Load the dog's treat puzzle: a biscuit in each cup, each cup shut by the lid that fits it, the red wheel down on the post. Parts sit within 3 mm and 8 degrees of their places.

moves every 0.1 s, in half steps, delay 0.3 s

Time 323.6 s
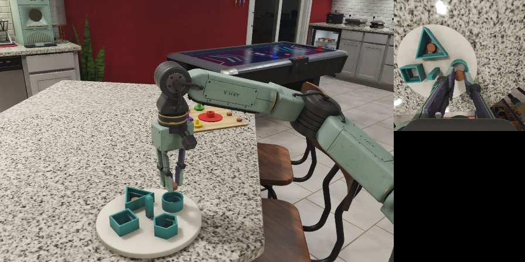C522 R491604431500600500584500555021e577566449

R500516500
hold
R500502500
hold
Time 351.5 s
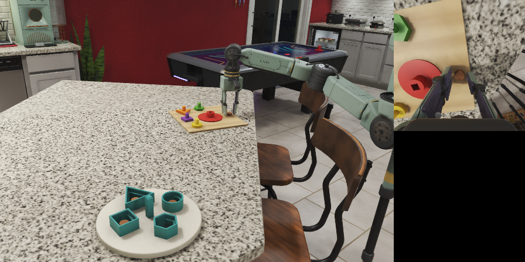C522 R542616605500600500598500522034e627573579

hold
hold
hold
hold
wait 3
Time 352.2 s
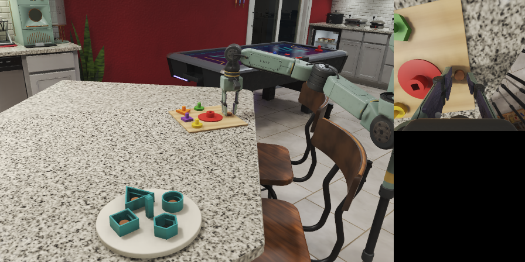C522 R542616605500600500598500522026e627573579

hold
R500484500
R500464500
R500442500
R500424500
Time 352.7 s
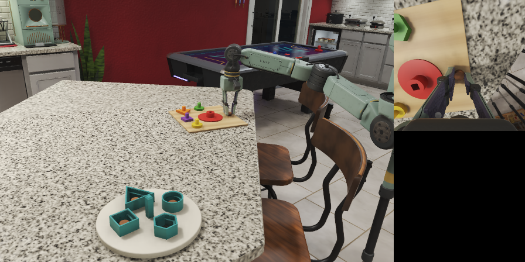C522 R542616605500600500598500522021e627572579

R500412500
R501406497
R506410489
R513414478
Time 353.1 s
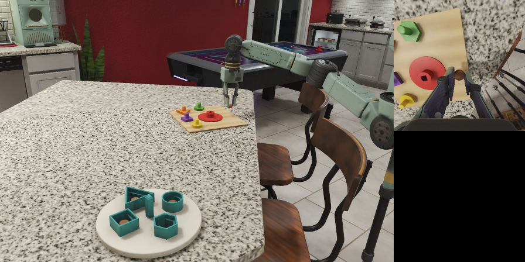C522 R542605605500600500598500521021e625567577

R521434462
R525452449
R526476456
R519490467
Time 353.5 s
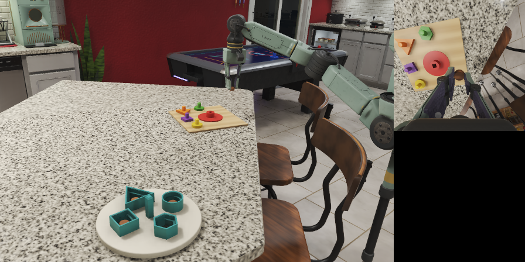C522 R544583601500600500598500522021e624556571

R510500481
hold
hold
hold
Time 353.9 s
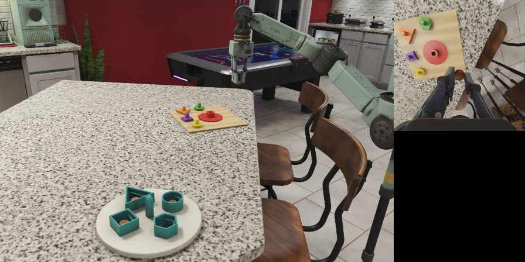C522 R549578592500600500598500522021e630554573

hold
hold
hold
R500502500
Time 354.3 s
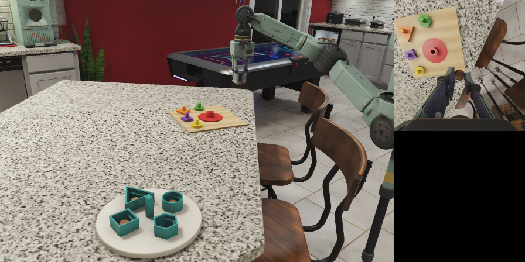C522 R549578592500600500598500522021e630554573

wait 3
B499502504
B497508516
B493517532
B490525547
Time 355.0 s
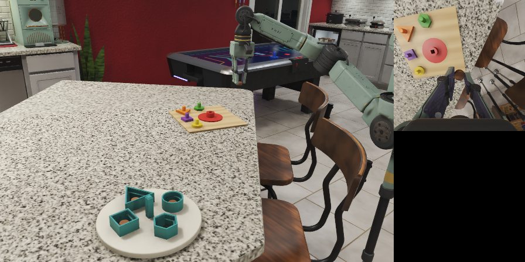C522 R549579592500600500598500522021e629554572

B487531558
R500498500 B486533564
B486533565
R501500502 B486531562
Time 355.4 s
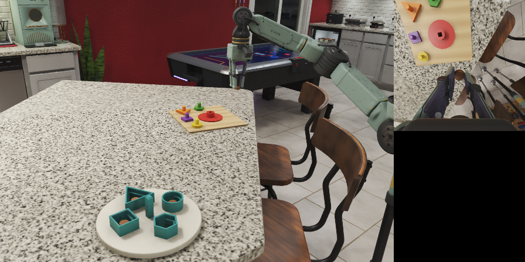C522 R544579571500600500595500530021e626554559

B488527554
B492520539
B495513524
B498504509
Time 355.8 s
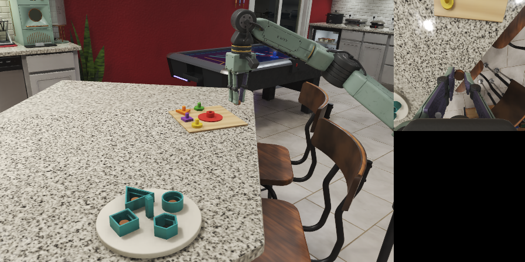C522 R540579517500600500587500549021e623554520

hold
hold
hold
hold
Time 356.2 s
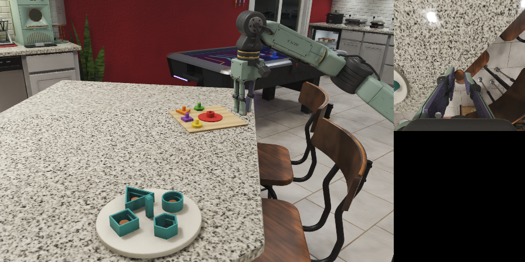C522 R542579501500600501584500555021e624554512

hold
hold
B501500500
B506503500
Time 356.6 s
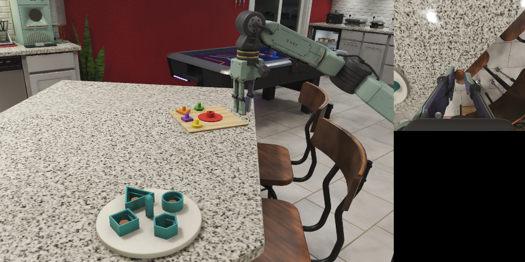C522 R541579502500600500584500555021e623554513

B513508500
B522514500
B530519501
B537522501
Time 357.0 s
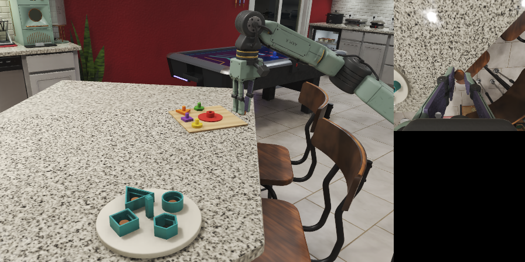C522 R540579502500600500584500554021e623554512

B544526501
B549529500
B554532501
B556533501
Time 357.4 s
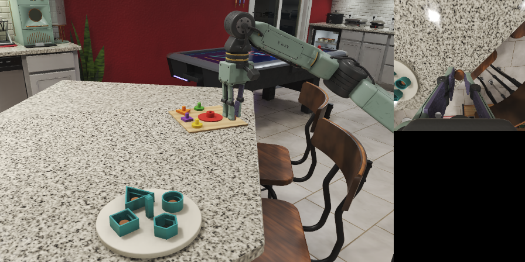C522 R530579488500600500584500555021e614554500

B557534501
B558535501
B558535501
B558534501
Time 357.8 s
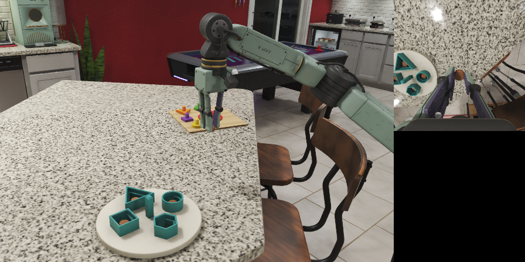C522 R511579463500600500584500555021e593554473

B554532501
B549529500
B544526500
B539523501
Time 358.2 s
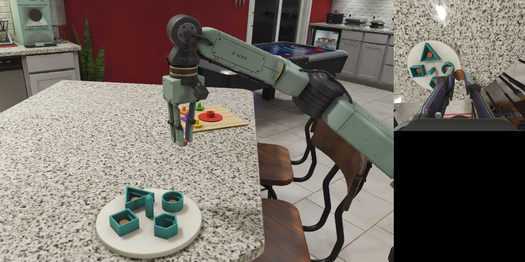C522 R493579439500600500583500555021e575554450

B531519501
B523514500
B515509500
B507504500
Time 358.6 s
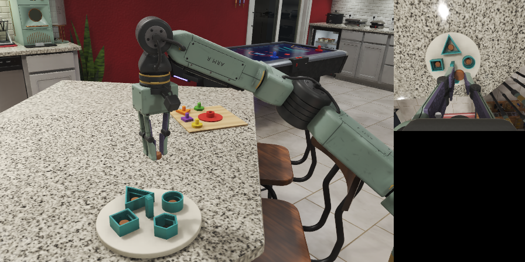C522 R480579423500600500583500555021e563554434

hold
hold
hold
hold
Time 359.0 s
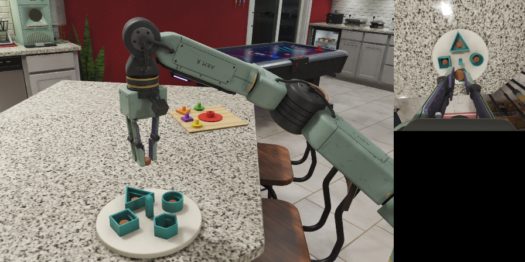C522 R478579420500600500583500555021e560554430

hold
hold
R507510491
R518526480
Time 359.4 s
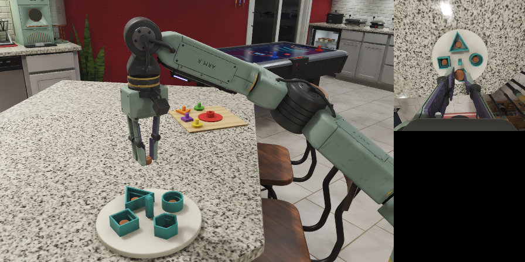C522 R478579420500600500583500555021e560554431

R529544469
R537554462
R537562458
R534562461
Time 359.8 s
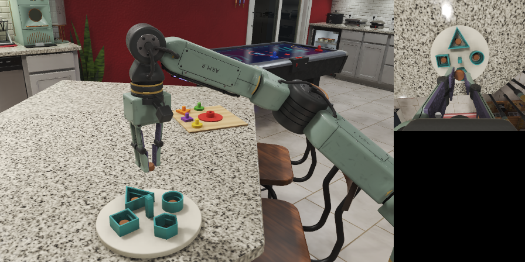C522 R481584416500600500583500555021e563556435

R524550473
R514536486
R506520493
hold
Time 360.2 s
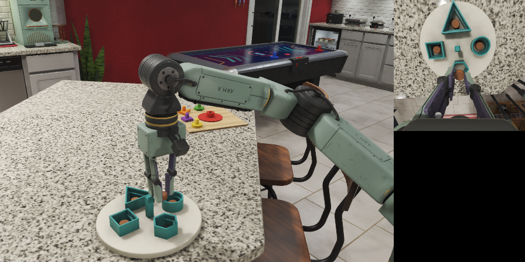C522 R488596408500600501583500555021e568560441

hold
hold
hold
hold
R500498500
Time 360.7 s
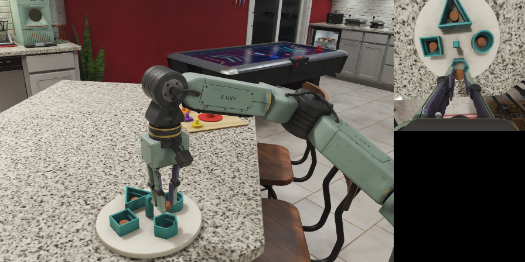C522 R489599407500600500583500555021e569562442

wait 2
R501500502
hold
R500502500
R500510500
R500520500
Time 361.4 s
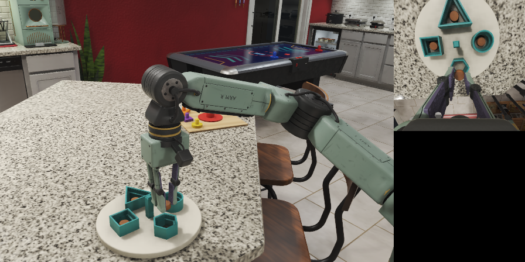C522 R489599407500600500583500555021e569562442

R500526500
R500526500
R500524500
R500520500
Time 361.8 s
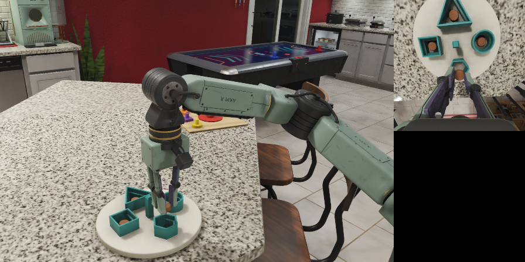C522 R489602407500600500583500555021e569564443

R500518500
R500516500
R498510501
hold
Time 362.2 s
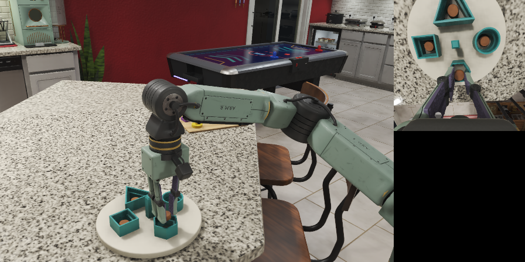C522 R489606407500600500583500555021e569566444

R500500500
hold
R500500500500500500507
hold
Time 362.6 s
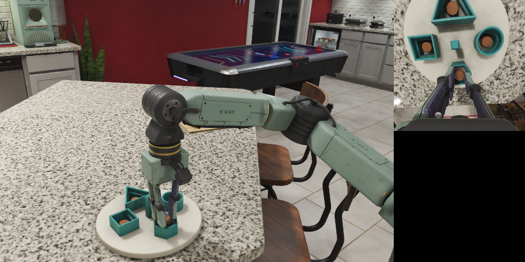C522 R489609407500600500583500555021e569567445

hold
hold
hold
hold
R500480500
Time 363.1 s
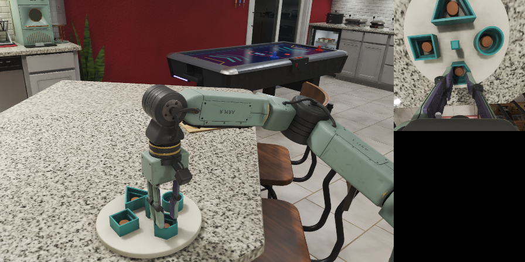C522 R489609407500600500583500555028e569567445

R500458500
R500434500
R499416503500500500506
R490406513
R481408523
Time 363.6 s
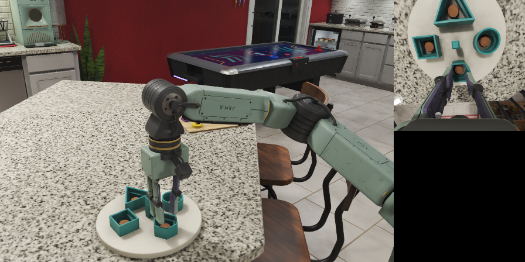C522 R489604407500600500583500555028e569565444

R467428541
R456452552
R459478548
R470492538
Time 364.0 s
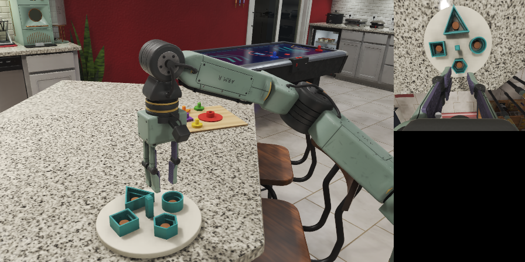C522 R487585410500600500583500555034e567557438

R485500521
hold
hold
hold
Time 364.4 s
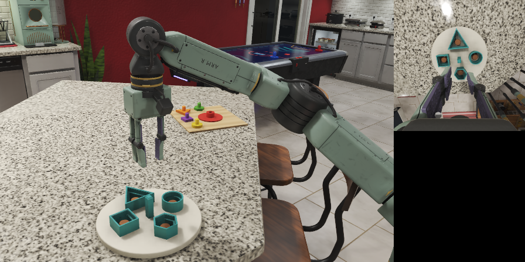C522 R479578420500600499583500555034e560554431

R498500501 B499499500
B497498501
R500500500 B494497503
B491495505
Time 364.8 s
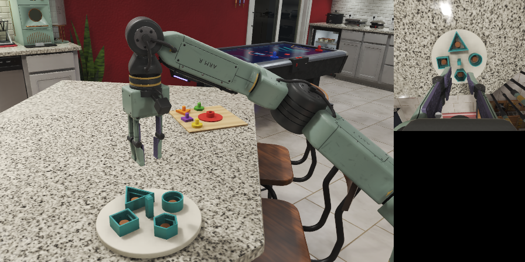C522 R479579420500600500583500555034e560554431

B488493506
B485490507
B482488509
B479487511
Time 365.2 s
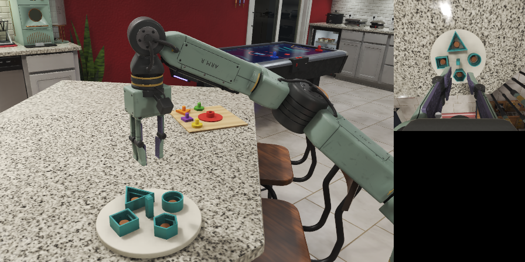C522 R480579421500600500583500556034e562554433

B476486512
B473484513
B470481515
B468479516
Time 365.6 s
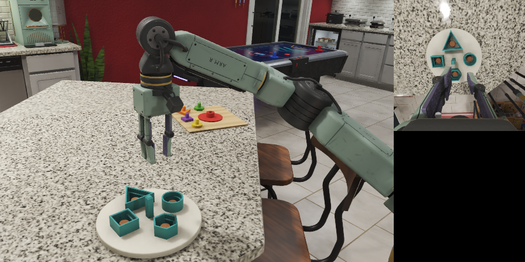C522 R484579423500600500581500558034e566554437

B465478517
B463477518
B461476520
B458474522
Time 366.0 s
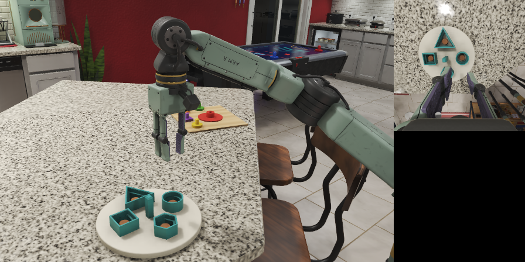C522 R493579428500600500578500562034e575554447

B456472522
B454471523
B451469525
B449468525
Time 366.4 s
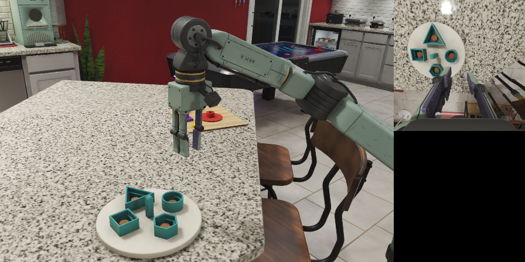C522 R504579433500600500574500567034e584554458

B447466526
B446465527
B445465528
B444464529
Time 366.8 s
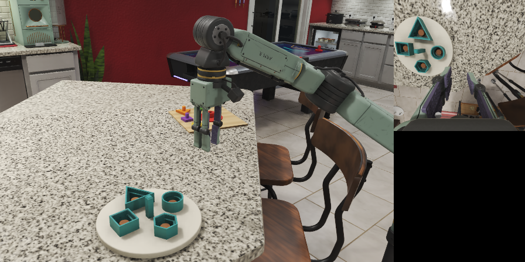C522 R516579442500600500569500572034e594554473

B442463530
B440461530
B438460530
B438460531
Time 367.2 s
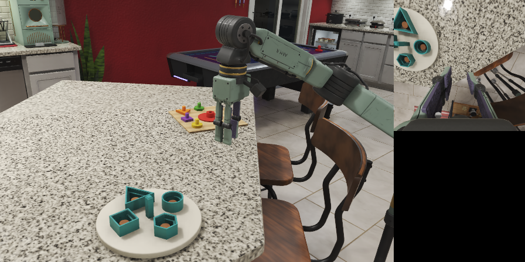C522 R529579452500600500563500578034e604554489

B439461531
B437459533
B435458533
B435458532
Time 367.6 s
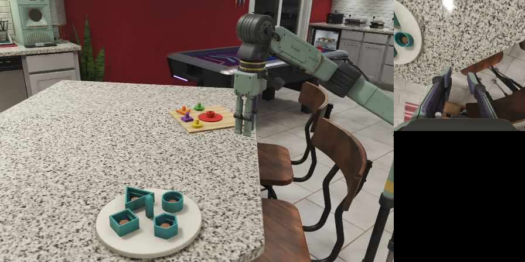C522 R542579465500600500555500583034e614554509

B436459532
B436459532
B436459532
B436459532
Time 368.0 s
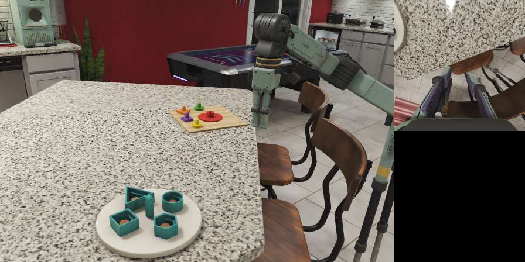C522 R554578480500600500547500588034e621554531

B436458533
B437459532
B437460532
B437460531
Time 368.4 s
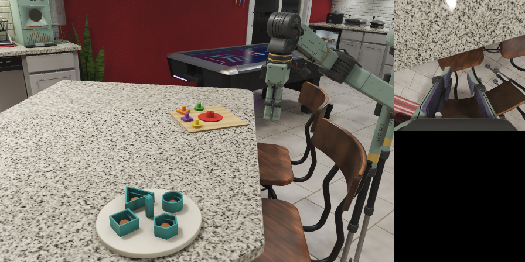C522 R564579493500600500539500592034e626554547

B438460531
B440461531
B441462530
B442463529
